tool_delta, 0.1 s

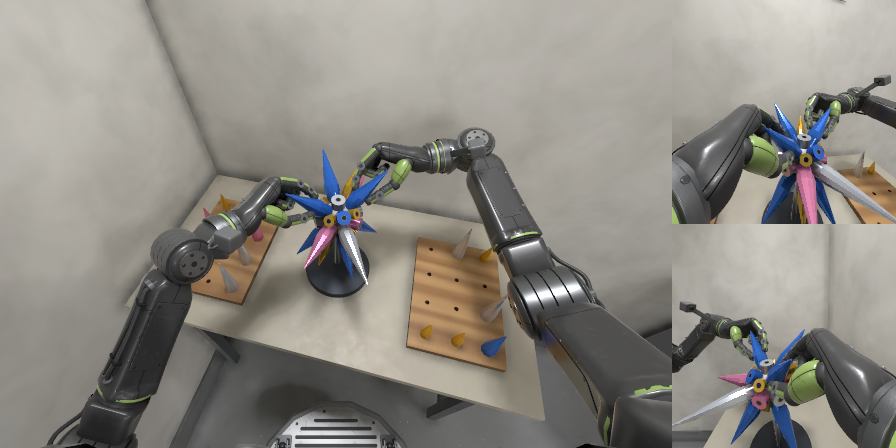R 49 416 406, -67 55 -50, -74 -46 49, 13, tips 19 24 125, 16 59 124, 7 45 63, -10 43 56, -22 42 51. L -47 416 361, 78 58 25, -6 46 -89, 7, tips 14 -36 123, 17 -70 126, 6 -46 62, -10 -43 56, -22 -41 51. Base. Head 0 52. Camera 1417, 0 79 61, 100 0 0

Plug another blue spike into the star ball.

R496503499504502496487t498536486i505477489m500500500r500500500l500500500 L505504500504498496493t507477491i503533487m500500500r500500500l500500500 B500500500 E500500
